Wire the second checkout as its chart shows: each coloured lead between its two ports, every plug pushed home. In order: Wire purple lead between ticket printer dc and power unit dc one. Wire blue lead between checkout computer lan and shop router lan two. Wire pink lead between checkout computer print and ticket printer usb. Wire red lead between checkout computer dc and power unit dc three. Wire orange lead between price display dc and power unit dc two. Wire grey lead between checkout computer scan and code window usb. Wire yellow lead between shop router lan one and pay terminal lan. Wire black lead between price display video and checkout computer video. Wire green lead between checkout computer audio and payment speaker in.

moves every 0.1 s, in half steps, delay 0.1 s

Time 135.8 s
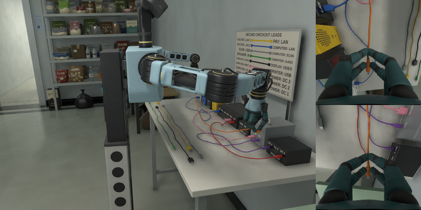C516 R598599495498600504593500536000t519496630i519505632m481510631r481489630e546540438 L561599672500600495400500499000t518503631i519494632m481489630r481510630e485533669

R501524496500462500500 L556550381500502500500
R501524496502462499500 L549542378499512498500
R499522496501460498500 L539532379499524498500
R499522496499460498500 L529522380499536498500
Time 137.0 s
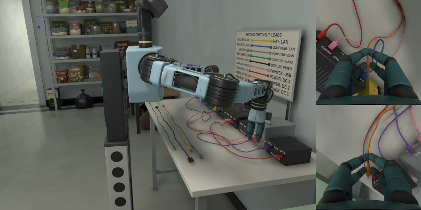C516 R599610494496600502552500585000t519496630i519505632m481510631r481489630e546544440 L578611614498600496413500549000t518503631i519494632m481489630r481510630e515554658

R501522496500462500500 L516502386499550498500
R500524494500462500500 L516500386499550498500
R500524494499462498500e504502505 L516500386499548498500
R500522494499462498500 L516502386500548500500
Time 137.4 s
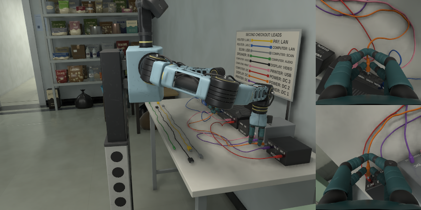C516 R600614493495600501531500595000t519496630i519505632m481510631r481489630e547545441 L581612595497600497431500572000t518503631i519494632m481489630r481510630e526559648

R503520495501462498500 L518502387500548500500
R503522495500462500500 L519508389500550500500e559502415
R503522495500460500500 L521516390498550499500
R503522495500460500500 L523534398498548499500
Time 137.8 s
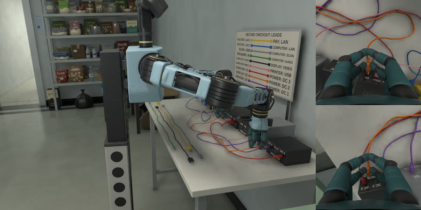C516 R601618492496600501510500600000t519496630i519505632m481510631r481489630e547546442 L584613576496600498454499589000t518503631i519494632m481489630r481510630e537561635

R503524495500462500500 L524550406498546499500
R503528497500470500500 L522560423499534498500
R504532499500478500500 L521562440
R502524501 L513544465
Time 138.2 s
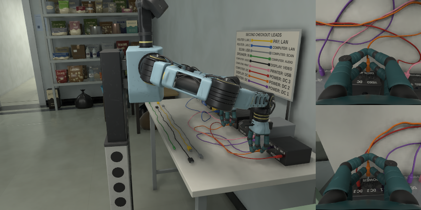C516 R602622491495600500488500599000t519496630i519505632m481510631r481489630e548547443 L588620559495600499479500598000t518503631i519494632m481489630r481510630e543562620

R501514502499494498500 L506524486
hold
hold
L497500503499500498500
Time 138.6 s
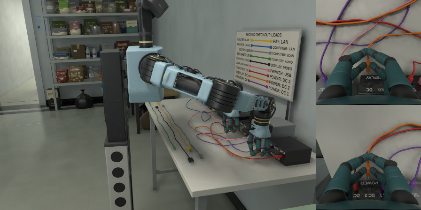C516 R602626491496600499482500598000t519496630i519505632m481510631r481489630e548549444 L590625555495600499482500598000t518503631i519494632m481489630r481510630e544564614

hold
R498498501
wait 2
R497496505 L499498504
hold
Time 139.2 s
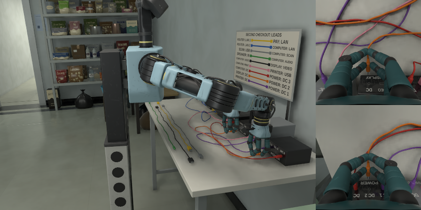C516 R602626491496600499482500598000t519496630i519505632m481510631r481489630e548549444 L590626555496600499482500598000t518503631i519494632m481489630r481510630e544564614

R497496505
L499500502
hold
hold
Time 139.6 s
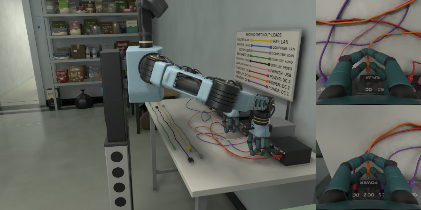C516 R602626492496600499482500598000t519496630i519505632m481510631r481489630e548549444 L591626555496600499482500598000t518503631i519494632m481489630r481510630e544564615

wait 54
R518500505 L518500505
R540502510 L536500511
R551504513 L547500512
R549504513 L544500510
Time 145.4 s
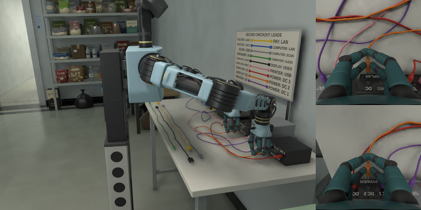C516 R605626492496600499482500598000t519496630i519505632m481510631r481489630e550549446 L593626556496600499482500598000t518503631i519494632m481489630r481510630e544563613

R536502511 L534500509
R525498508 L522498506
R518498505 L516498506
R514496504 L514498504
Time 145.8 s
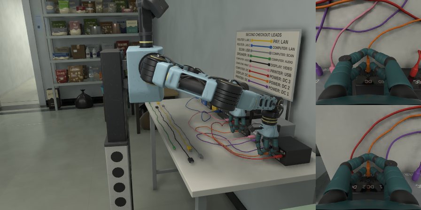C516 R612627494495600499482500598000t519496630i519505632m481510631r481489630e553550453 L600626557495600499482500598000t518503631i519494632m481489630r481510630e546562609

R509498504 L509498504
hold
hold
hold
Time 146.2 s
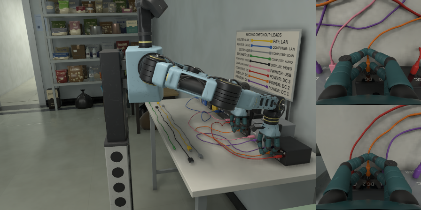C516 R614626494496600499482500598000t519496630i519505632m481510631r481489630e554550455 L601626557496600499482500598000t518503631i519494632m481489630r481510630e546561608

hold
hold
R509498504 L509498504
R516496504 L516498504
R520494505 L521498507
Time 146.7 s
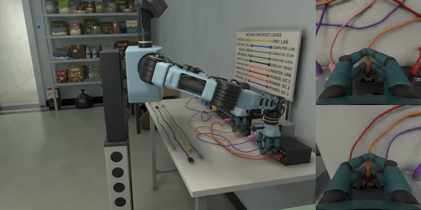C516 R614626494496600499482500598000t519496630i519505632m481510631r481489630e554551455 L601626557496600499482500598000t518503631i519494632m481489630r481510630e546561608

R524494506 L524500506
R527496507 L527500507
R527498507 L527500507
hold
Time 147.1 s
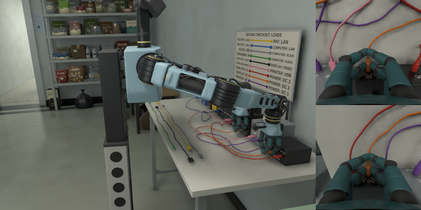C516 R616626494495600499482500598000t519496630i519505632m481510631r481489630e555551459 L603626558495600499482500598000t518503631i519494632m481489630r481510631e547560605

R520500505
hold
hold
hold
R507500502 L507502502
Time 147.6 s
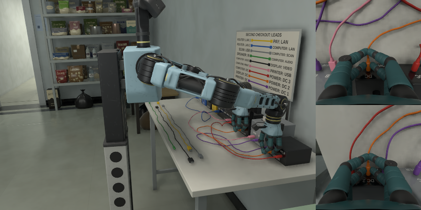C516 R616626494495600499482500598000t519496630i519505632m481510631r481489630e556551460 L603626558495600499482500598000t518503631i519494632m481489630r481510631e547560604

R496500501e496488478 L496502501
R494500502e494490477 L494500502
L494500502
R496498501
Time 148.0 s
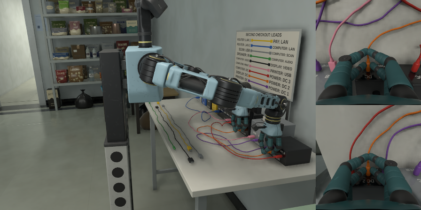C516 R616626494496600499482500598000t519496630i519505632m481510630r481489630e555550457 L603626558496600499482500598000t518503631i519494632m481489630r481510631e547561606

hold
hold
hold
R499498502t500526481i500459464m500462470r500538471 L498498501t501473480i500540465m500538471r500462470
R501498502t500509492i500478484m500479487r500522487 L501498502t501490492i500521485m500521488r500479487
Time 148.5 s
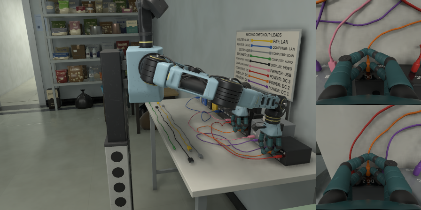C516 R615626494496600499482500598000t519496630i519505632m481510631r481489630e555549456 L603626558496600499482500598000t518503631i519494632m481489630r481510630e547561607

Rt500488500i500507497m500503499r500498499 Lt500512499i500494497m500497499r500503499
R501496502t500481501i500518499m500513501r500488501 L501496502t500519501i500483500m500488501r500512501
R499494502i500522500m500514501r500487501 Lt500521501i500481501m500486501r500514501
R496488501i500518501m500513501r500488501 L496490501t500513501i500485502m500488501r500513501
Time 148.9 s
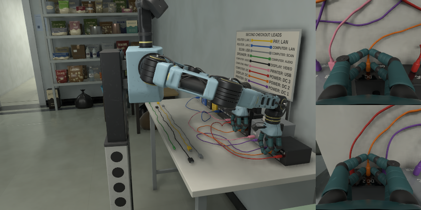C516 R616626494496600499482500598005t519488630i519509630m481513630r481486630e555550456 L603626558496600499482500598004t518512630i519491630m481486630r481514630e547561607

R489466499i500507500m500506500r500495500 L489470499t500504500i500493500m500495500r500506500
R478440496i500501500m500501500r500499500 L479444498i500498500m500499500r500501500e506480521
R452418493 L457422493m500501500
R428412487501502502500r500501500 L433414492
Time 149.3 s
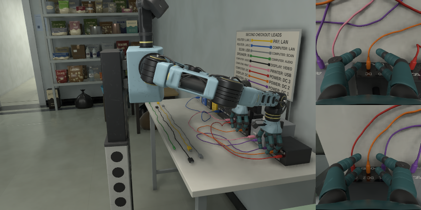C516 R615621494496600499482500598031t519477631i519525631m481524631r481476631e554548454 L602622557496600499482500598031t518524631i519477631m481476631r481525631e547560609

R413426485501514502500i500499500 L407422495501498502500r500499500
R412448483501528502500 L393440505501494502500
R417468479501540502500 L394462530501482502500
R422480474501546502500 L406482557501470502500
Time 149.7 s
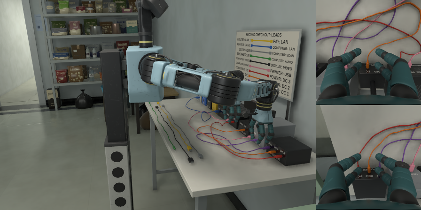C516 R602609492497600500488500599030t519477631i519523631m481523631r481477631e548542441 L589609556497600499481500598030t518523631i519477631m481477631r481523631e545558618

R428490466501548502500 L421496580499460504500
R432498459499548502500 L431502594499456504500
R437502451499548504500 L436506599501454504500
R438506449501548504500 L437508601501454502500e430494592
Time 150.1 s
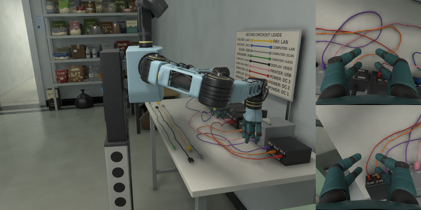C516 R591607486497600501515500599030t519477631i519523631m481523631r481477631e539541432 L576607567497600498462501593030t518523631i519477631m481477631r481523631e538561633

R442506448501550502500 L439510602501454502500
R442508448501550502500 L439508602501454502500
R444508447501548502500 L442508603501454502500
R444508447501548502500 L442508603501454502500
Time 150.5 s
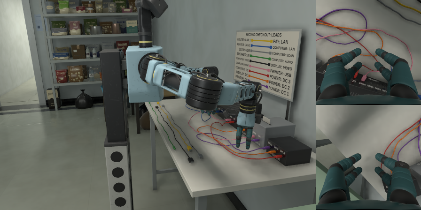C516 R581608478497600502542499591030t519477631i519523631m481523631r481477631e528540424 L566608583498600497439501579030t518523631i519477631m481477631r481523631e525560649

R446506447500548500500 L442508603501454502500
R445506445498548501500 L442508603501454502500
R445506445498548501500 L444508603501454502500
R445508445501548502500 L444506603501454502500
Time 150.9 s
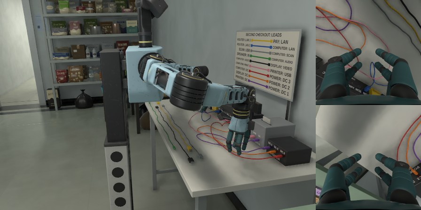C516 R572609469498600503565499576030t519477631i519523631m481523631r481477631e517538418 L557610601498600496421501561030t518523631i519477631m481477631r481523631e508553661

R447508444501548502500 L444506603501454502500
R447508444501548502500 L444506603501454502500
R447508444498548501500 L444508603501456502500
R447506444500548500500e427482491 L446506602501456502500
